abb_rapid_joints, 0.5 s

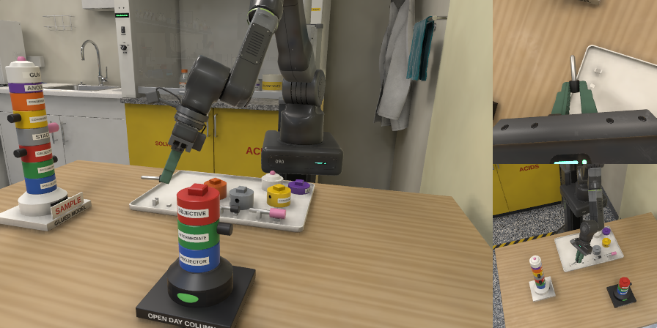R joints 20 48 91 -37 28 88, 567 -313 87, 18 -37 -91, -97 -24 -9, 14. Torso joints 480. Base. Camera 1275 -80 331, -95 -8 -28, -9 100 1
MoveAbsJ [20.5,47.7,90.5,-37.0,28.4,87.5], vmax, fine, tool0;
g_MoveTo 14.4;
Set_torso [480.1];
Set_base [0.0,0.0,0.0];

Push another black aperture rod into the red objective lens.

MoveAbsJ [20.0,47.1,89.7,-41.5,24.8,70.2], vmax, fine, tool0;
g_MoveTo 0.0;
Set_base [-0.1,-0.1,0.0];
